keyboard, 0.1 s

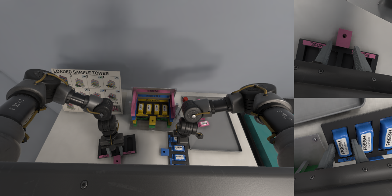R 185 744 207, 0 100 -1, -4 -1 -100, 40. L -171 724 122, 7 87 -49, -99 1 -14, 50. Base. Head 1 56. Camera 772, 0 83 56, 100 0 0

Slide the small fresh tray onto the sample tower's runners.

R> r6
